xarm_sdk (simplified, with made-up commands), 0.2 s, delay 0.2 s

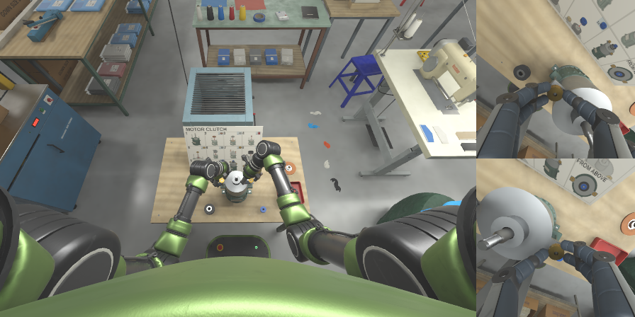R 429 -62 941, 0 -1 -100, 56 -83 1, 20, tips 0 -19 145, 12 16 146, -12 18 147. L 429 81 941, 0 1 -100, 66 -75 -1, 19, tips 0 19 145, 12 -16 146, -12 -17 147. Base. Head 0 63. Camera 97 1 1824, 45 0 -89, 0 -100 0
right.set_servo_cartesian([429.3, -61.9, 940.7, 179.7, 0.1, 34.3])
right.set_gripper_position(132)
right.move_thumb(0.0, -19.3, 145.2)
right.move_index(11.5, 16.2, 146.4)
right.move_middle(-11.5, 18.4, 146.8)
left.set_servo_cartesian([429.1, 80.6, 941.0, -179.5, -0.2, 41.1])
left.set_gripper_position(125)
left.move_thumb(0.0, 19.1, 144.8)
left.move_index(11.5, -15.8, 146.3)
left.move_middle(-11.5, -17.4, 146.6)
base.move(0.0, 0.0, 0.0)
head.move(0.0, 62.9)

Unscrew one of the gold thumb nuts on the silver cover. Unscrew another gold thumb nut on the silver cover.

right.set_servo_cartesian([430.5, -61.9, 942.0, 179.8, 0.1, -22.9])
right.set_gripper_position(202)
right.move_thumb(0.0, -24.3, 145.2)
right.move_index(11.5, 22.2, 146.4)
right.move_middle(-11.5, 23.4, 146.8)
left.set_servo_cartesian([427.9, 79.1, 942.7, -179.5, -0.2, -16.0])
left.set_gripper_position(207)
left.move_thumb(0.0, 24.0, 145.8)
left.move_index(11.5, -22.8, 146.3)
left.move_middle(-11.5, -23.4, 146.7)
base.move(0.2, -0.2, 0.0)
